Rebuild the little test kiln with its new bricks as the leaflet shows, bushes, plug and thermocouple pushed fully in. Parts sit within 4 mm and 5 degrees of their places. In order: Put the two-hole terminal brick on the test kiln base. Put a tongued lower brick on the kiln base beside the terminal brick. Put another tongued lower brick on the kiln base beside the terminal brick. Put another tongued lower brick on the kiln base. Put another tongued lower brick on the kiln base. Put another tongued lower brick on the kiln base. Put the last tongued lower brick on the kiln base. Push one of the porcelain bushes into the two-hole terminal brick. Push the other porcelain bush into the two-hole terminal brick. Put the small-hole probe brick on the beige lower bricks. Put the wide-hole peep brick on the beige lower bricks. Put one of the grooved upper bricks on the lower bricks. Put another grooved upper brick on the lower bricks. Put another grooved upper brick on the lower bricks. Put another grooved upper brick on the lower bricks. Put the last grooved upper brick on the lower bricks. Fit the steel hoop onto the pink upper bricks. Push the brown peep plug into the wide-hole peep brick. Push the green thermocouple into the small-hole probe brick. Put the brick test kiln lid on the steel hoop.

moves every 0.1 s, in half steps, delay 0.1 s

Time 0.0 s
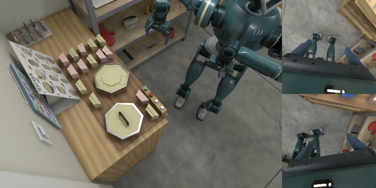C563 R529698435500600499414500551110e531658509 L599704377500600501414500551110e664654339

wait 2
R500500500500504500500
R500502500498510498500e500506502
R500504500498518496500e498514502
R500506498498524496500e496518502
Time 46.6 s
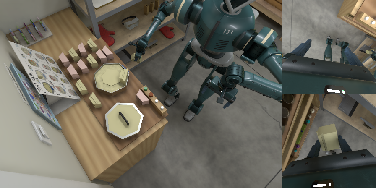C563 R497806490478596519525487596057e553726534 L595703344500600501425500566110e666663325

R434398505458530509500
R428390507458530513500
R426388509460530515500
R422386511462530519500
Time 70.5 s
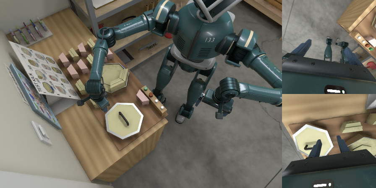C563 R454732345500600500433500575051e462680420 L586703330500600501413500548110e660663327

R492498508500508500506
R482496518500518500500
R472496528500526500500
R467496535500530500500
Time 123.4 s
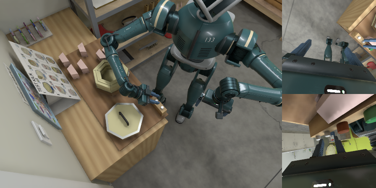C563 R532744362582557498501501600035e462703433 L586703330500600501413500548110e660663327

R500518500
R500510500
hold
hold
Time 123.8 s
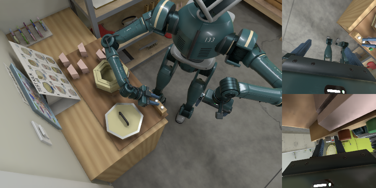C563 R532748362582557497502501600034e463705433 L586703330500600501412500548110e660663327

R500502500500500500474
hold
hold
hold
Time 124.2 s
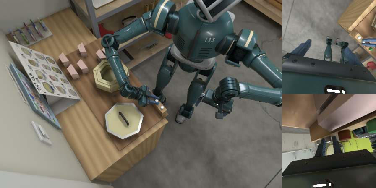C563 R532748362582557497502501600019e463705433 L586703330500600501413500548110e660663327

hold
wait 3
R500484500
R500466500
R500448500
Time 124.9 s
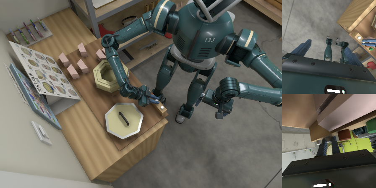C563 R532747362582557497502501600017e463705433 L586703330500600501413500548110e660663327

R498440502500500502500
R492440510500500512500
R484448518500502522500
R480460522500502526500
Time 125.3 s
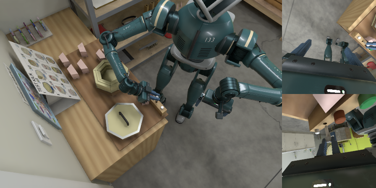C563 R531735363580560497502501600017e460699434 L586703330500600501413500548110e660663327

R478476524500502528500
R474490528503504540500
R469500535503506556500e492444498
R457506547505506574500
